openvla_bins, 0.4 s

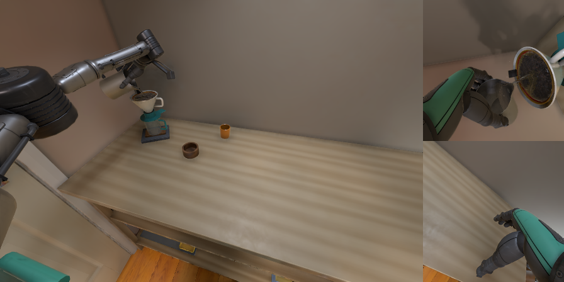R 506 118 217, 4 77 64, 26 -62 73, 96, tips 15 -12 123, 21 106 124, 4 106 125, -13 107 122, -28 104 102. L -340 -238 613, -77 56 31, 16 64 -76, 71, tips 16 -2 126, 22 -88 126, 4 -89 126, -12 -86 121, -27 -88 109. Base. Head 15 33. Camera 479, -4 -77 -64

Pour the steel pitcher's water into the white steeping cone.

128 128 128 128 128 128 255 128 128 128 128 128 128 128 128 128 128 128 128 128 128 128 129 128 128 128 126 130 150 128 128 128 128 128 128 128 128 128 128 128 128 128 128 128 128 128 128 128 128
